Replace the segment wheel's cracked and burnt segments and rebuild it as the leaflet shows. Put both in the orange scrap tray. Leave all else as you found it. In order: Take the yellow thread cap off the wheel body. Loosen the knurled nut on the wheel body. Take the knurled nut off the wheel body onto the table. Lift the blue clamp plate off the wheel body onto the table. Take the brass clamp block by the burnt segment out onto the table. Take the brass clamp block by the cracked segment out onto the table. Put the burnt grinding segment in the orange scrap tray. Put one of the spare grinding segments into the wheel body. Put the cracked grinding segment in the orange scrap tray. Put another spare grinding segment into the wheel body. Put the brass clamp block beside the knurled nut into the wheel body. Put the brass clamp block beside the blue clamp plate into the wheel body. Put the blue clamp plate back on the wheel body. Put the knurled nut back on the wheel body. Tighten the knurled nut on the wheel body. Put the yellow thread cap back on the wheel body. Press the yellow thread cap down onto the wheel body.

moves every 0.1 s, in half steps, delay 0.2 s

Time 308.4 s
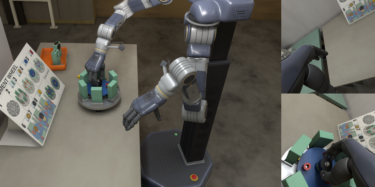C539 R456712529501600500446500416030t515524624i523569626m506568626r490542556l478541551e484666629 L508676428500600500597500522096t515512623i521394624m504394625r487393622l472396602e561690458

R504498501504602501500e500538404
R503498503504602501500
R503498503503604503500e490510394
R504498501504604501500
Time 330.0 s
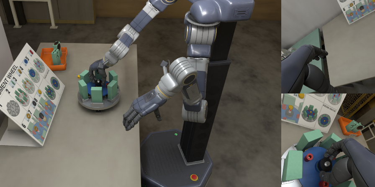C539 R456713529500600499411500546035t516521625i524571626m506571626r490543556l478542551e490682591 L509676428500600500597500522096t515512623i521394624m504394625r487393622l472396602e561690458

R503498505500404500500i500503500m500505500r500500504l500499504e510498594
R503498505498398500500m500502500r500499503l501498506
R502498502498396500500r500500502l501498504e503476593
R502498500500396500500r500500502l501500502
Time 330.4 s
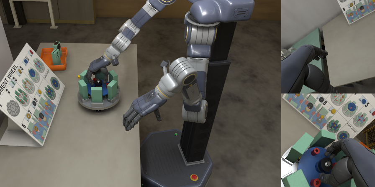C539 R456713529500600500402500483045t515517625i524577626m506577626r490542560l478541555e491683607 L509676428500600500597500522096t515512623i521394624m504394625r487393622l472396602e561690458

R500498502500398500500t500501500r500500502l501500501e474442572
R499500504498404498500r500500502l500500501
R499500504498408498500r500500502
R500498502498412500500r500500502l500499501
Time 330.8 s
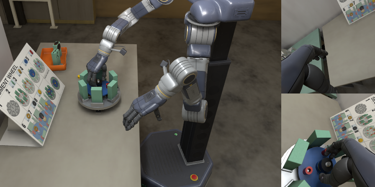C539 R456713529500600501443501418045t515517625i524576626m506577626r490541563l479540558e489674625 L509676428500600500597500522096t515512623i521394624m504394625r487393622l472396602e561690458

R500498502498414500500
R500498500498412500500r500499501
R500496498498406500500r500499501
R502496500500402500500
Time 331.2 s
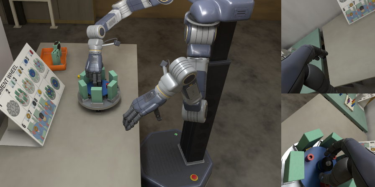C539 R456713529500600501507501400044t515517625i524576626m506577626r490541565l478539559e481662628 L509676428500600500597500522096t515512623i521394624m504394625r487393622l472396602e561690458

R502498500500398500500
R502500500500396500500e457464403
R502498500500396500500
R502498500500396500500
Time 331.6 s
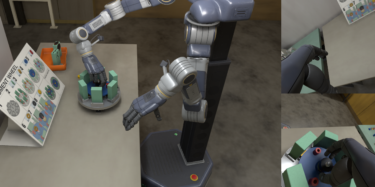C539 R456713529500600501574500433044t515517625i524576626m506577626r490540565l478539559e472658613 L508676428500600500597500522096t515512623i521394624m504394625r487393622l472396602e561690458

R502500500500396500500e487462391
R502500502502398500500
R502498502502398502500
R502498502500410502500e506474434
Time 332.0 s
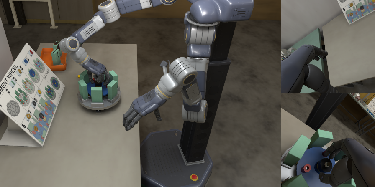C539 R456713529500600500600500506044t515517625i524576626m506577626r490540565l478539559e467650590 L509676428500600500597500522096t515512623i521394624m504394625r487393622l472396602e561690458

R501500504500448500500
hold
hold
hold
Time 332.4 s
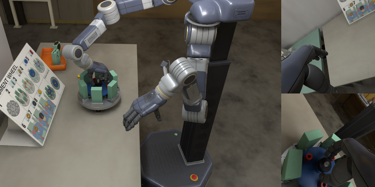C539 R456713529500600500583500555044t515517625i524576626m506577626r490540565l478539559e467644577 L509676428500600500597500522096t515512623i521394624m504394625r487393622l472396602e561690458

hold
Rt500502500i500497500m500498500
R502498502500502502500t500506500i500494500m500494500
R502498502500504502500
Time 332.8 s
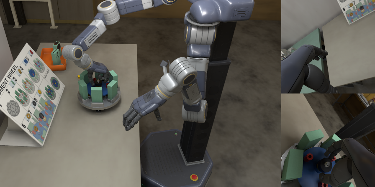C539 R456713529500600500583500555044t515517625i524576626m506577626r490540565l478539559e467645576 L509676428500600500598500522096t515512623i521394624m504394625r487393622l472396602e561690458

R502500502500506500500t500505500i500494500m500494500
R502500502500510500500t500500499i500494500m500494500
R502500502500518500500i499499500m500494500
R502500502500536500500t501505499i499497499m500498499
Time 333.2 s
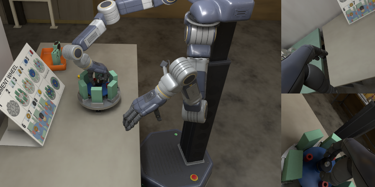C539 R456713529500600500585500552033t515522625i524570626m506570626r490540565l478539559e467645577 L509676428500600500597500522096t515512623i521394624m504394625r487393622l472396602e561690458

R502500502500558500500t502515497i499493498m500496497r500500498l501500498
R502498502500580500500t502522495i499489497m500492496r500500497e494518564
R501498504500594500500t502517497i499491498m500493498l501501497
R501498504498600500500t503517496i498491498m500493498r500500497
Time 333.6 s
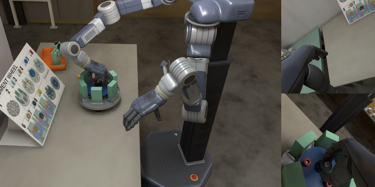C539 R456713529500600501598500519031t514523624i524569626m506568625r490540564l479539558e467647582 L509676428500600500597500522096t515512623i521394624m504394625r487393622l472396602e561690458

R503498505498602502500t504519495i498490497m500492497r500500497l501501498e517534604
R503498503500602502500t504521495i498488497m500490497l500500498
R503498503500602500500t504522494m500490496r500500497l500500498e534532597
R502498502498604500500l500500498
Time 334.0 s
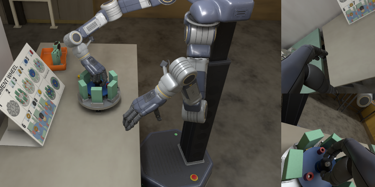C539 R456713529499600501584501446030t513524624i524569625m506568625r490540561l479540555e468654603 L509676428500600500597500522096t515512623i521394624m504394625r487393622l472396602e561690458

R503498505498602500500r500501497l500501498e542524581
R503498503500596500500e542526560
R503498503500590500500e547540537
R503498503500590502500t505521494r500501499l500501498
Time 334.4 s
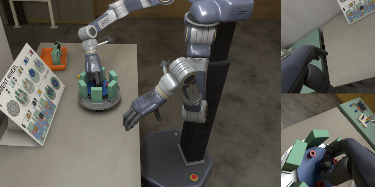C539 R456713529501600501521501402030t513524624i525569626m506569625r490541558l478541553e477660623 L509676428500600500597500522096t515512623i521394624m504394625r487393622l472396602e561690458

R506498501502590502500
R504498501502590502500
R504498501500596502500i497487496r499501499
R504498501500602502500
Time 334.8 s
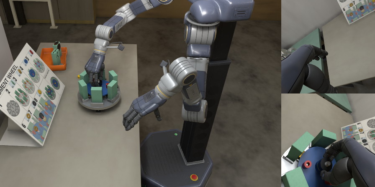C539 R456713529501600501454501411030t514524624i525569626m506569625r490542556l478542551e486669628 L509676428500600500597500522096t515512623i521394624m504394625r487393622l472396602e561690458

R504498501502602500500
R504496501502602500500e499530408
R504496501502604502500
R504498501503604503500e483502398
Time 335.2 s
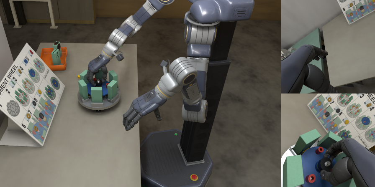C539 R456713529502600499405501469030t514524624i524569626m506569625r489543556l478542551e493682616 L509676428500600500597500522096t515512623i521394624m504394625r487393622l472396602e561690458

R502496500504602501500
R504496501502582500500
R504496501502542500500
hold
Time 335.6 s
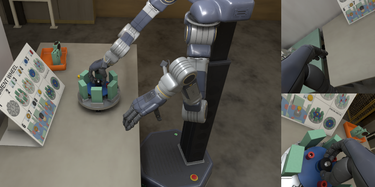C539 R456713529501600499410501544030t514524624i524569625m506568625r489543556l478542551e491683594 L509676428500600500597500522096t515512623i521394624m504394625r487393622l472396602e561690458

hold
hold
R502496500500498502500t502512497i499493498m500495498
R502496500500496502500t500501500i500499500m500499500
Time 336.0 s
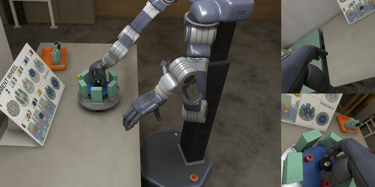C539 R456713529501600499415501553030t515524624i524569625m506568625r489543556l478542551e491683589 L508676428500600500597500522096t515512623i521394624m504394625r487393622l472396602e561690458

R502498500500494500500t500499500i500501500m500501500
R502498502500488500500t500497500i500502500m500502500
R502498502500466500500t500497500i500503500m500503500e498500530
R502500502500442500500t500495500i500505500m500506500r500499502l500499501
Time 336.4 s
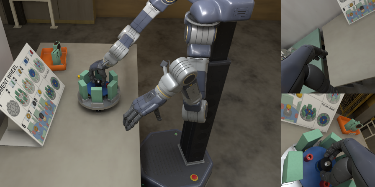C539 R456713529500600499413500550033t515522624i524571626m506570625r489543556l478542551e491683590 L509676428500600500597500522096t515512623i521394624m504394625r487393622l472396602e561690458

R502500502500420500500m500506500r500499504l500499504e508504577
R502498502500402500500m500503500l501498506
R502498502500394500500r500499506l501500504e512490599
R502498502498392500500l500500502
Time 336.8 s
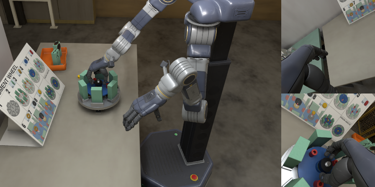C539 R456713529501600500400501502044t515518624i524576626m506577625r490542559l478541553e492684601 L509676428500600500597500522096t515512623i521394624m504394625r487393622l472396602e561690458

R502498502498392500500r500499505l500500502e487458587
R502500502498394500500r500500502
R501500504500402500500r500500502
R499498504498408498500l501500501
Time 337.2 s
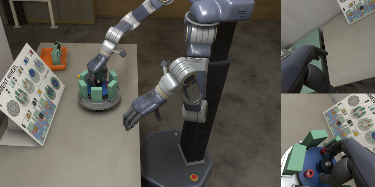C539 R456713529500600501431501427044t515517624i524576626m506576625r490540565l478540557e492678621 L509676428500600500597500522096t515512623i521394624m504394625r487393622l472396602e561690458

R500498502498410498500
R498496500498412500500
R500496500498410500500l500499501
R500498500498402498500
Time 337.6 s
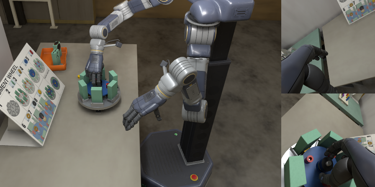C539 R456713529500600501496501400044t515517624i524576626m506576625r490540566l479540558e483665628 L509676428500600500597500522096t515512623i521394624m504394625r487393622l472396602e561690458

R502498500500394500500
R502498498500392500500e453462406
R502498498500392500500
R502498500500392500500
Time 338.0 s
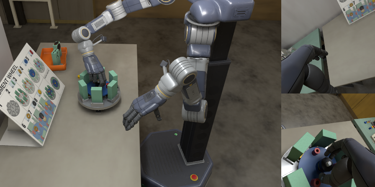C539 R456713529500600501566501425044t515517624i524576626m506576625r490540566l478539559e474660616 L508676428500600500597500522096t515512623i521394624m504394625r487393622l472396602e561690458

R502498500500406500500e482464402
R502498502500448500500
R501498504500484500500
hold
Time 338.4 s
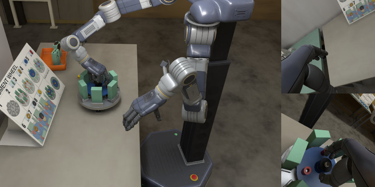C539 R456713528500600500599500488044t515517624i524576626m506576625r490540566l478539559e467651594 L509676428500600500597500522096t515512623i521394624m504394625r487393622l472396602e561690458

hold
hold
hold
R502500500
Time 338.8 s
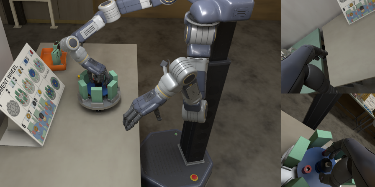C539 R456713529500600500600500491044t515517624i524576626m506576625r490540566l478539559e467650592 L509676428500600500597500522096t515512623i521394624m504394625r487393622l472396602e561690458

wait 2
Rt500502500i500497500m500498500
R502500502500502500500t500505500i500494500m500495500
R502500502500504500500i500494500m500495500
R502500502500506500500t500504500i500494500m500495500
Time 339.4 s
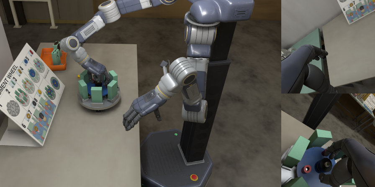C539 R456713529500600500600500491044t515517624i524576626m506576625r490540566l478539559e467650592 L509676428500600500597500522096t515512623i521394624m504394625r487393622l472396602e561690458

R502500502500510500500t500504500i500494500m500495500
R502498502500518500500t500499500i499499500m500495500
R502498502500536500500m500495500
R501500504500558502500t502511498i499493498m500496498r500500499e508518559
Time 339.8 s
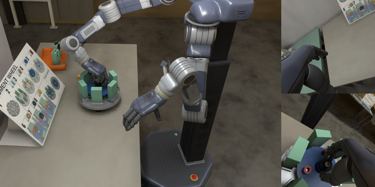C539 R456713529500600501599500486033t515521624i524569626m506570625r490540566l478539559e467651593 L509676428500600500597500522096t515512623i521394624m504394625r487393622l472396602e561690458

R501500504500578502500t503523494i499487496m500492496r500500497l501501498
R501500504500594500500t504531490i498484495m500487494e529532592
R501498504498602500500t504529491r500500497l501501497
R501498504498602500500r500500497
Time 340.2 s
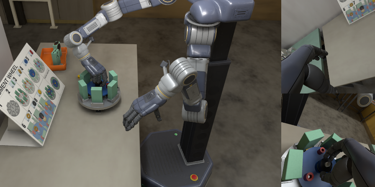C539 R456713529500600501585501447031t514522624i524568625m506568625r490540565l478539559e469655605 L509676428500600500597500522096t515512623i521394624m504394625r487393622l472396602e561690458

R502498502500600500500m499486495l500500498e542522572
R503498503500596500500t505528492r500500497l500500498e546532551
R503500505500592502500e551546531
R502498502500590502500r500501497l500501498
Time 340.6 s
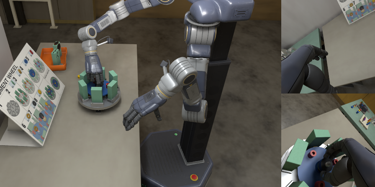C539 R456713529501600501523501403030t513523624i524567625m507569625r490540561l479540555e478662623 L509676428500600500597500522096t515512623i521394624m504394625r487393622l472396602e561690458

R503498503500592500500
R503498503500594500500t506528491r500501498l500501498
R502498502502598500500
R502498502502600502500t506527491m499485494r500501498l500501498
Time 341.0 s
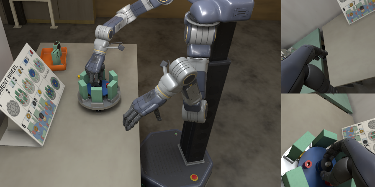C539 R456713529501600500455501411030t513524624i524568625m507569625r490541558l478541553e488672627 L509676428500600500597500522096t515512623i521394624m504394625r487393622l472396602e561690458

R503498503502596502500
R503498503502584500500e497520428
R503498503502572500500
R503498505502562502500t510527492r500501500
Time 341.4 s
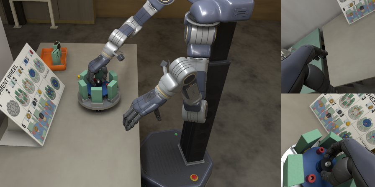C539 R456713529501600499407501464030t512524624i524568625m506569625r490542556l478542551e495684614 L509676428500600500597500522096t515512623i521394624m504394625r487393622l472396602e561690458

R503498505502544500500
R503496505502520500500t513527492i497485496m499484494
hold
R503498505500502500500
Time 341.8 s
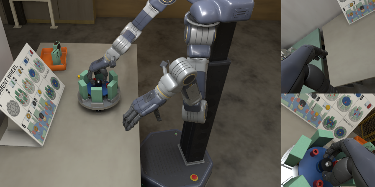C539 R456714528500600499400500508029t509525624i525567625m506569625r490543556l478542551e493685602 L508676428500600500597500522096t515512623i521394624m504394625r487393622l472396602e561690458

Rt514527491i496484495
hold
Rt507514497i498492498m500492497
Rt499500500i501500500m500499500
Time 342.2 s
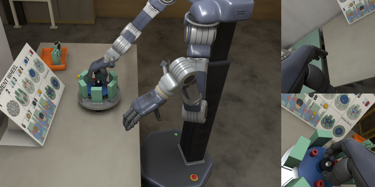C539 R456713528500600499401500510028t510525624i525567626m506569625r490543556l478542551e493685601 L509676428500600500597500522096t515512623i521394624m504394625r487393622l472396602e561690458

Rt499499500i500501500m500501500
Rt500498500i500503500m500502500
Rt500497500i499503500m500503500
R501498504t502493500i499508500m500507500r500499502l500499501
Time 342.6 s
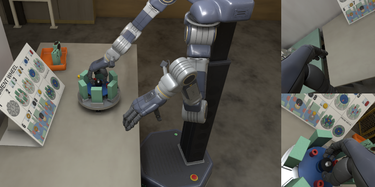C539 R456713529500600499401500511032t510523624i526569626m506571626r490543556l478542551e493685601 L509676428500600500597500522096t515512623i521394624m504394625r487393622l472396602e561690458

Rt503495500i499508499m500505499r500498504l501497503
Rt504497500i499505499m501502499r500499503l501497505
Ri499500500r500499506l501499506
hold
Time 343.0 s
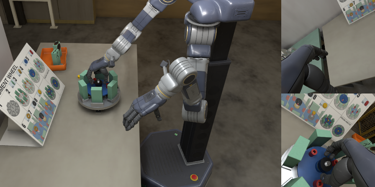C539 R456713529500600499401500511045t512517624i525577625m506577625r490541559l478540553e493685601 L509676428500600500597500522096t515512623i521394624m504394625r487393622l472396602e561690458

Rt501500500r500499504
Rr500500502l500500502
R502488502r500500502
R502468502
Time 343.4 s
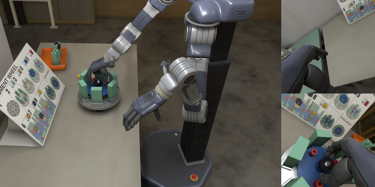C539 R456713529500600500401500511045t514517624i524576626m507577625r490540564l479540558e493685601 L509676428500600500597500522096t515512623i521394624m504394625r487393622l472396602e561690458

R499448506500496500500e474480498
R493436515500488500500
R478444534500472500500
R463464558500454500500
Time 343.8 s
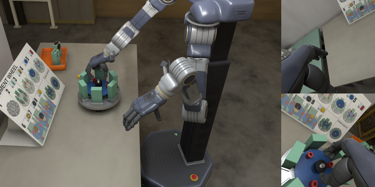C539 R456705530500600500400500508045t515517624i524576626m507577625r490540566l478539559e490683601 L509676428500600500597500522096t515512623i521394624m504394625r487393622l472396602e561690458

R453486574500440500500e527496602
R451504577500434498500e538492606
R448516579500434500500e543488595
R449524577500434500500
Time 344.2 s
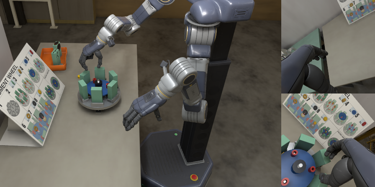C539 R447699542501600500404501471045t515517624i524576626m507577625r490540566l478539559e491681616 L509676428500600500597500522096t515512623i521394624m504394625r487393622l472396602e561690458

R449532577498432500500
R449536577498434500500
R449542575500438502500
R452550570500440502500
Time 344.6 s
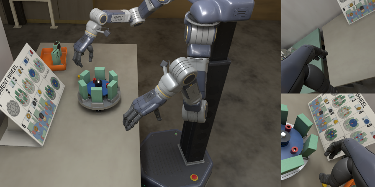C539 R435705559501600501431501427045t515517624i524576626m507577625r490540566l478539559e499677634 L509676428500600500597500522096t515512623i521394624m504394625r487393622l472396602e561690458

R460562561498446500500
R469574549498456500500
R478574534500468502500
R490564518500482502500
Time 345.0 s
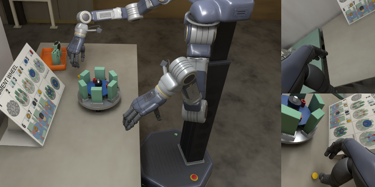C539 R425718574501600500467501405045t515517624i524576626m507577625r490540566l478539559e497672638 L508676428500600500597500522096t515512623i521394624m504394625r487393622l472396602e561690458

R498542508
R502516502
R502502500502500500500
hold
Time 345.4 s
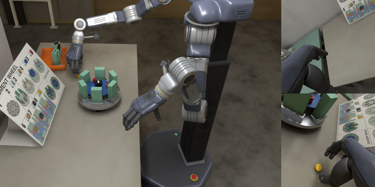C539 R422730577501600500479500402045t515517624i524576626m507577625r490540566l478539559e494673634 L508676428500600500597500522096t515512623i521394624m504394625r487393622l472396602e561690458

hold
hold
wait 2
R502498500
hold
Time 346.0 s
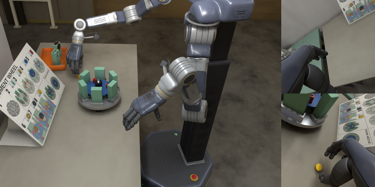C539 R422730577501600500479501402045t515517624i524576626m507577625r490540566l478539559e494673634 L509676428500600500597500522096t515512623i521394624m504394625r487393622l472396602e561690458

hold
R502524500500500502500t500501500i500499499e499502496
R502550500t501508499i499495499m500496499r500500499l501500499
R504552501t500503500i500496500m500497500r500500501l501500500
R502538500t501506500r499500500
R502520500t501515497i499493499m499493499r500500498l500500498
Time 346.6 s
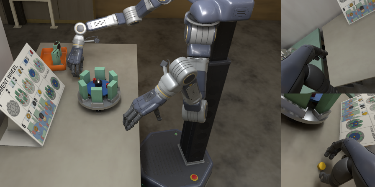C539 R422737577500600500479500402038t515521624i523573625m507574624r490540565l479539559e495674633 L509676428500600500597500522096t515512623i521394624m504394625r487393622l472396602e561690458

Rt500503500i500498500m500498500r500500499l500499500
Rt499495501i500502500r500500501l500500501
Rm500503501
R502500500t500501501i500497501m500497501
